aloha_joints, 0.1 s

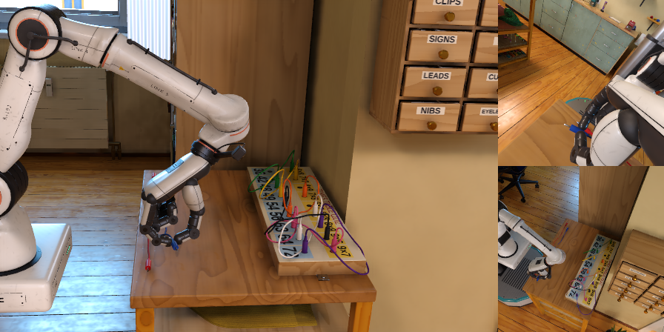R joints 5 14 105 -57 116 131, 446 -131 838, 5 -16 -99, -97 -22 -1, 0, tips 24 54 154, 26 79 156, 10 64 89, -14 61 80, -31 59 72. Torso joints 332. Base. Camera 454 -1250 1438, 12 93 -35, 99 -11 5
[0.080, 0.239, 1.834, -0.988, 2.026, 2.287, 0.00, 0.024, 0.054, 0.154, 0.026, 0.079, 0.156, 0.010, 0.064, 0.089, -0.014, 0.061, 0.080, -0.031, 0.059, 0.072, 0.332, 0.000, 0.000, 0.000]

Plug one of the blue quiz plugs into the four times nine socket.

[0.020, 0.238, 1.739, -1.070, 2.137, 2.076, 0.00, 0.026, 0.066, 0.148, 0.028, 0.067, 0.150, 0.010, 0.064, 0.089, -0.014, 0.062, 0.079, -0.030, 0.059, 0.073, 0.332, 0.000, 0.000, 0.000]
